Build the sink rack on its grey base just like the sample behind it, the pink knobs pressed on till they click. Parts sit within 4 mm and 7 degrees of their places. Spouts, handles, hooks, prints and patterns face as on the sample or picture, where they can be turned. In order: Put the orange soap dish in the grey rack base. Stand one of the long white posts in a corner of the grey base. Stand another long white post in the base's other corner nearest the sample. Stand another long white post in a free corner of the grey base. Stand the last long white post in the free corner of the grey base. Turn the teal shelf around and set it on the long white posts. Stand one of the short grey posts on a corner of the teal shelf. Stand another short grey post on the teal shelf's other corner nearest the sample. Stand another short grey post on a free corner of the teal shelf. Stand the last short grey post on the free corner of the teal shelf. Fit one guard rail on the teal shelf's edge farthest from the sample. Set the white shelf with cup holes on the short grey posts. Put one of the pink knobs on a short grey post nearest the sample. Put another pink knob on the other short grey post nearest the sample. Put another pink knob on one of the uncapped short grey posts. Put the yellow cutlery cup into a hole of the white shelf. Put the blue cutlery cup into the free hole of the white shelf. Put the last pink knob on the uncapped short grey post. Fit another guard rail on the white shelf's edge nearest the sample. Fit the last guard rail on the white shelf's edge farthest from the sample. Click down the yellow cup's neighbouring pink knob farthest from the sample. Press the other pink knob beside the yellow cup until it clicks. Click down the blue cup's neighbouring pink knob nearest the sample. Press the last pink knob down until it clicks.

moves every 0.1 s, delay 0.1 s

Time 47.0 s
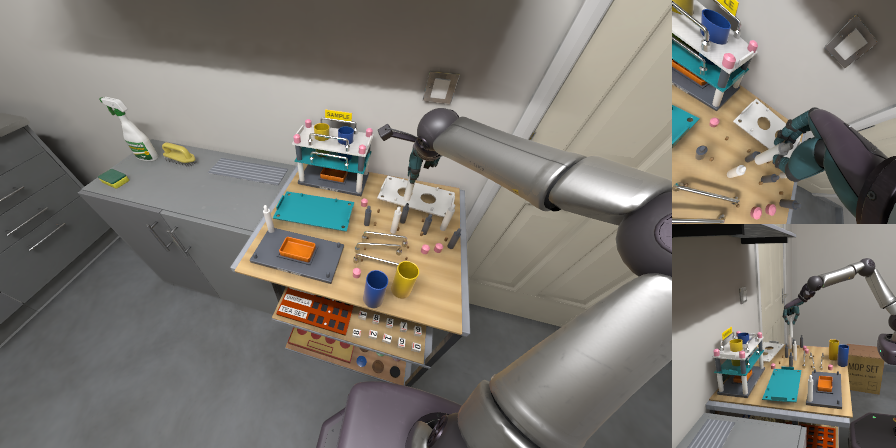C548 R551614396501600504530496595011t516532623i525557625m507557625r490542557l478541551e580546287

R435503469t504529487i496485493m499486492r500501499
R436504468
R436505468
R436507468t503530487i496484493m497484492
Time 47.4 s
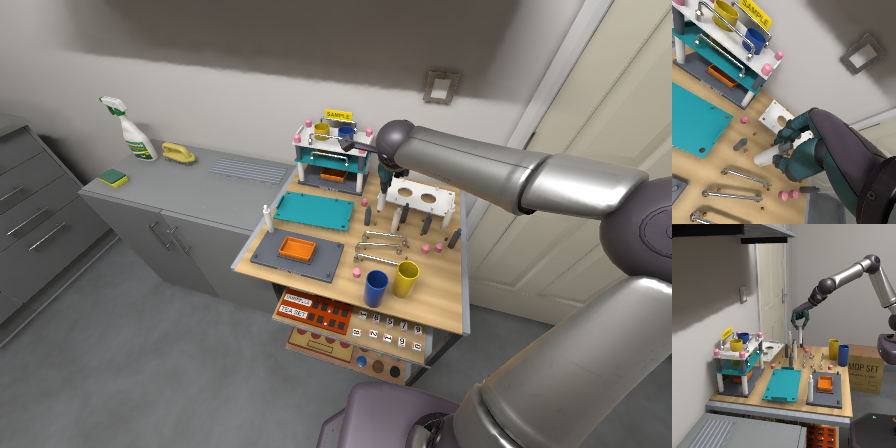C548 R530614387502600504530496595011t516532623i525557625m508558625r490543556l478542551e571541286

R438513470t503531486
R442521472m496484491
R454533477t504530487
R467541483500499500500
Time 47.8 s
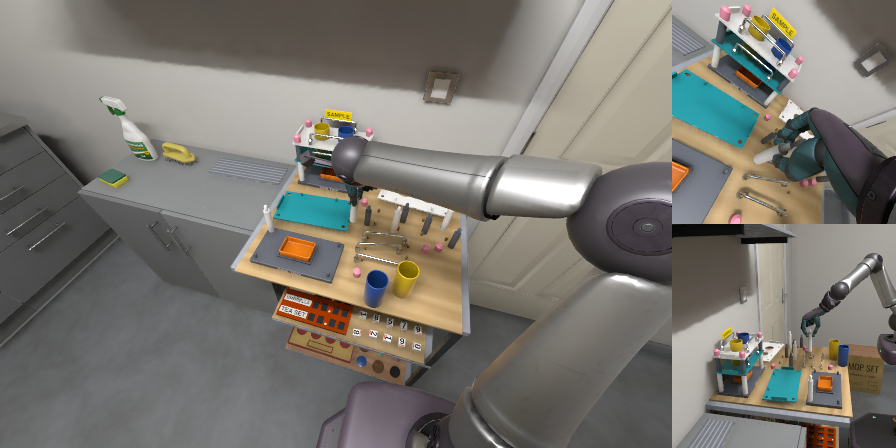C548 R511618378502600504530496595010t516532623i525557625m507557625r490543556l478542551e563540288

R482537489t505531486i495482492m503490495
R491529493t504531485i494479490m503494497
R497518496t504532485i493476489m502491496
R499511498t501528488i492475490m500491497
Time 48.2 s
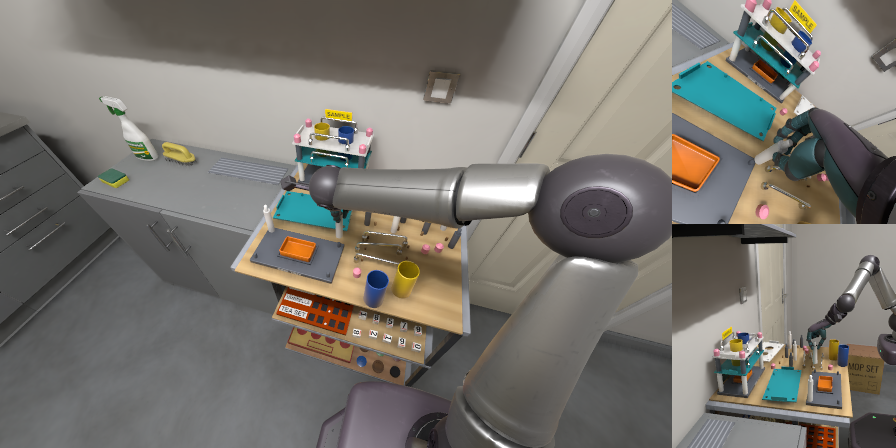C548 R502630374502600504529496596006t518535623i527560626m505552622r490543556l478542551e559542294

Rt499520493i493481494m500495499r500501499
Rt498516495i493484494m500497499
R501500499t498514496i493485495m500499500
Rt498510497i495486495m501501500
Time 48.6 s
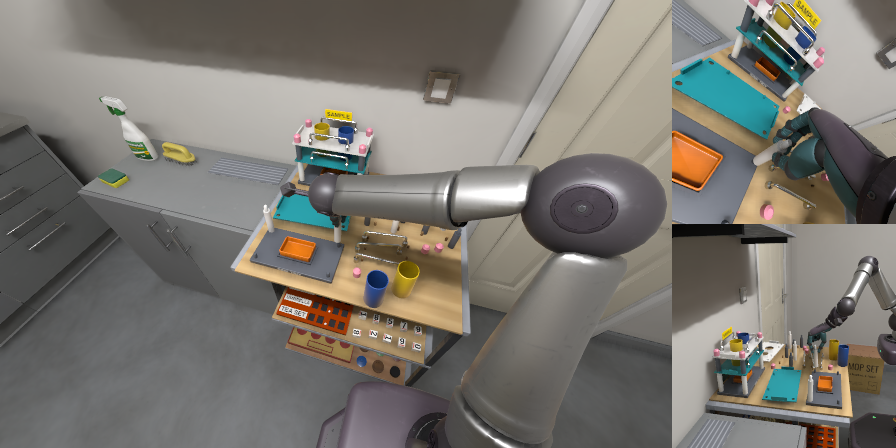C548 R502633374502600504529496596007t518534624i527560627m505552624r490543555l478542551e559543296

Rt497508498i496487496m501502501
Rt496507498i497487496m501503502
R501500498501500500500t496507498
R503503497504501500500i496488496m501503501
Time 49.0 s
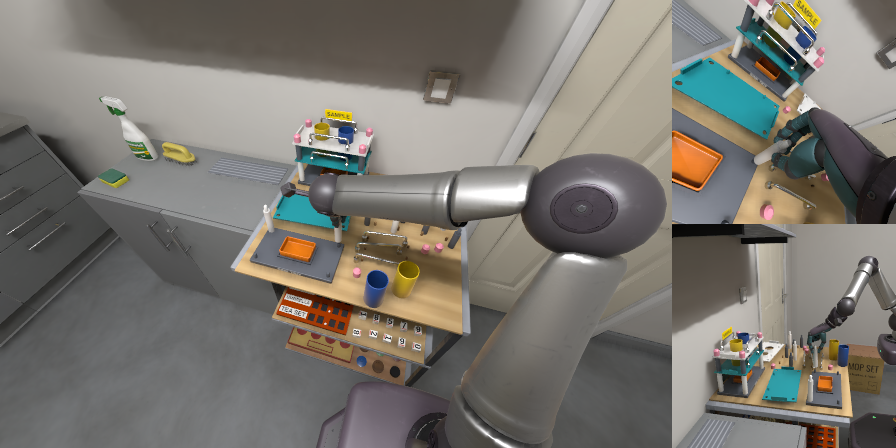C548 R502633374502600504529496596009t518533624i526561627m506552624r490544555l478542551e559543296

R504507495507501500500t496506498
R504509496507500500500i496489496
R502509496i496488496
R502509498t496508498i496487496m501502501
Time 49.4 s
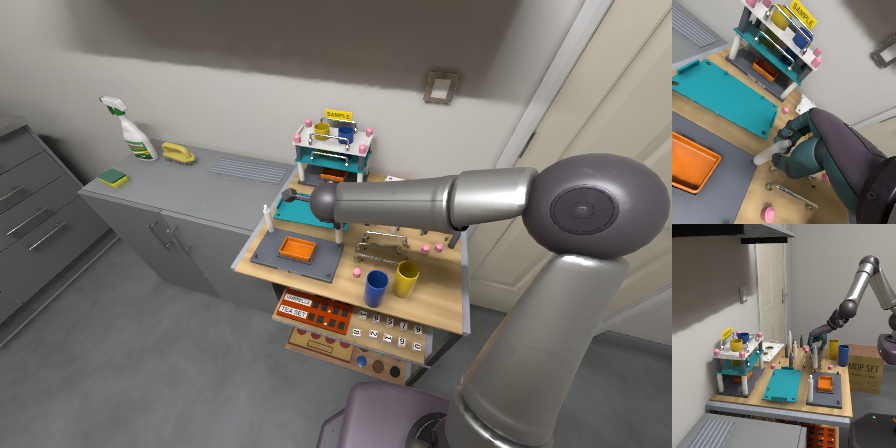C548 R503635373502600509530491595009t517533624i526561627m506553624r490544555l478542551e558543295

R501509498t497509497i496485495
R501508499
R500507499i496486495
hold
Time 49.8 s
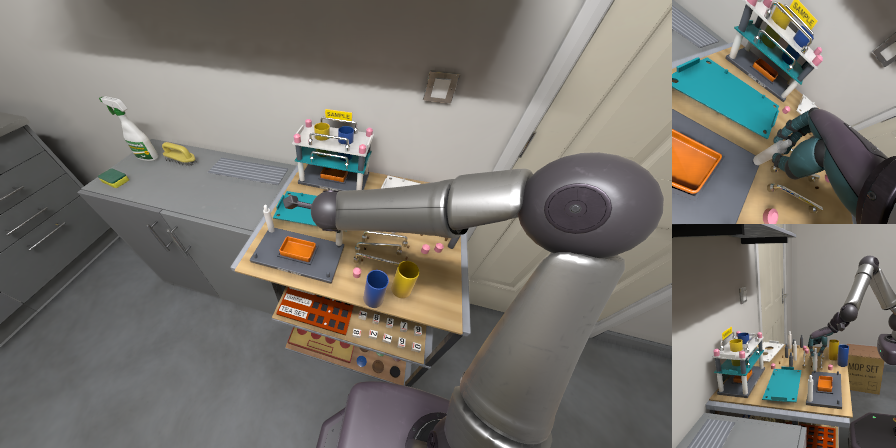C548 R503638373502599510529489595008t517533624i526561627m506553624r490544555l478542551e557543296

R501503499t497509497i495486495m501501501
Rt497512496i495484494m501500500r500500501
Rt497515495i495483493
Rt497516495i495482493
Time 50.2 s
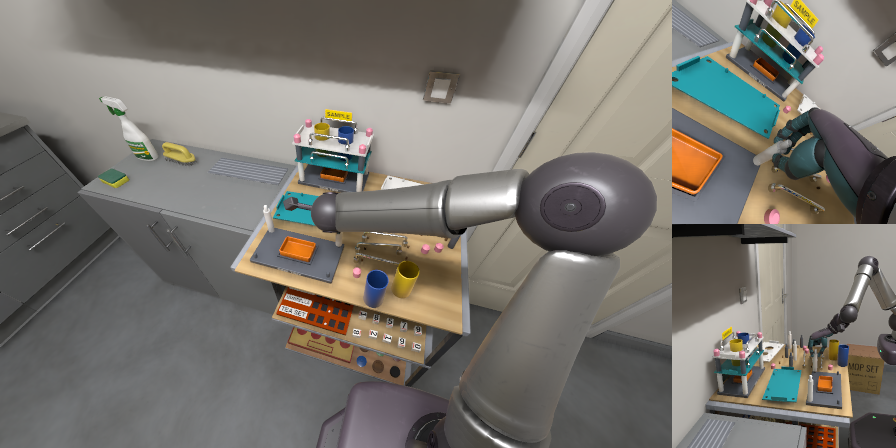C548 R503639374502599511529489595008t517533624i526560627m506552624r490544555l478542551e557544296

Rt497516494
Rt497517494i495481493m500499500
R500504498
R500507498
